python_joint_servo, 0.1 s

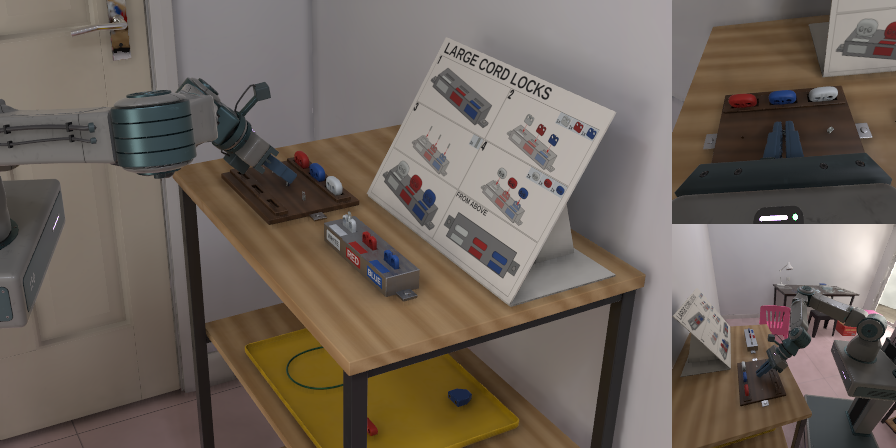R joints 36 79 81 129 46 -65 86, 561 214 884, 67 27 -69, 38 -92 0, 5. Torso joints 502. Camera 521 -1349 1559, 7 89 -44, 100 -8 -1
arm.servo_j([0.625, 1.372, 1.414, 2.247, 0.798, -1.142, 1.500])
arm.gripper.move(0.005)
torso.move(0.502)

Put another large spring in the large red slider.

arm.servo_j([0.628, 1.356, 1.429, 2.249, 0.820, -1.140, 1.495])
arm.gripper.move(0.000)
